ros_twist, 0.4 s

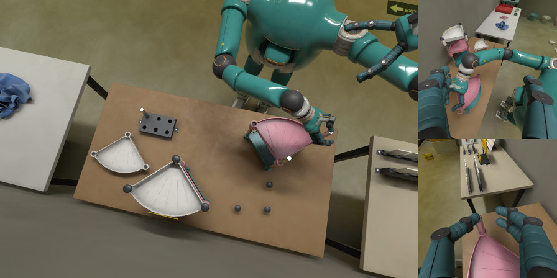R 457 288 368, -2 81 -59, 100 3 1, 27, tips 0 -22 144, 12 23 147, -12 23 146. L 323 185 638, 41 -70 -58, -86 -51 0, 126, tips 0 75 145, 12 -74 147, -12 -74 147. Base. Camera 817 -18 1208, -19 -10 -98, -41 91 -1

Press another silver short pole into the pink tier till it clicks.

right_twist: {linear: {x: -0.017, y: 0.006, z: 0.071}, angular: {x: 0.09, y: -0.03, z: 0.01}}
right_gripper: {position: 0.032}
right_thumb: {thumb_x: 0.000, thumb_y: -0.005, thumb_z: 0.002}
right_index: {index_x: 0.000, index_y: 0.000, index_z: 0.000}
right_middle: {middle_x: 0.000, middle_y: 0.000, middle_z: 0.000}
left_twist: {linear: {x: 0.000, y: 0.000, z: 0.000}, angular: {x: 0.00, y: 0.00, z: 0.00}}
left_gripper: {position: 0.126}
left_thumb: {thumb_x: 0.000, thumb_y: 0.000, thumb_z: 0.000}
left_index: {index_x: 0.000, index_y: 0.000, index_z: 0.000}
left_middle: {middle_x: 0.000, middle_y: 0.000, middle_z: 0.000}
cmd_vel: {linear: {x: 0.000, y: 0.000}, angular: {z: 0.000}}
